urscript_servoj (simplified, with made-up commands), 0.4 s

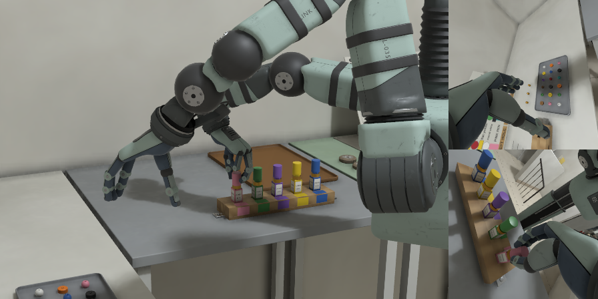R joints 104 1 -10 42 56 -106 129, 513 -300 892, 1 -1 -100, -97 24 -1, 15, tips 10 25 104, 20 48 104, 4 56 106, -8 36 47. L joints 170 -13 -36 129 -34 -11 -11, 433 288 1053, 0 0 -100, -100 0 0, 81, tips 13 10 103, 18 -89 104, 3 -89 105, -11 -90 102. Torso joints 678. Base. Camera -79 1223 1444, 36 -89 -29, -92 -38 0
right: servoj([1.8193, 0.0118, -0.1687, 0.7295, 0.9747, -1.8571, 2.2476])
right: rq_move(208)
right: set_thumb([0.010, 0.025, 0.104])
right: set_index([0.020, 0.048, 0.104])
right: set_middle([0.004, 0.056, 0.106])
right: set_ring([-0.008, 0.036, 0.047])
left: servoj([2.9712, -0.2247, -0.6258, 2.2573, -0.5971, -0.1994, -0.1945])
left: rq_move(0)
left: set_thumb([0.013, 0.010, 0.103])
left: set_index([0.018, -0.089, 0.104])
left: set_middle([0.003, -0.089, 0.105])
left: set_ring([-0.011, -0.090, 0.102])
set_torso([0.678])
set_base([0.000, 0.000, 0.0000])

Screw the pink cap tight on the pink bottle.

right: servoj([1.9125, -0.0672, -0.1686, 0.9320, 0.8041, -1.6306, 2.1045])
right: rq_move(168)
right: set_thumb([0.012, 0.020, 0.104])
right: set_index([0.020, 0.058, 0.105])
right: set_middle([0.006, 0.059, 0.105])
right: set_ring([-0.008, 0.034, 0.054])
left: servoj([2.9660, -0.2218, -0.6261, 2.2624, -0.5961, -0.1894, -0.1995])
set_torso([0.681])
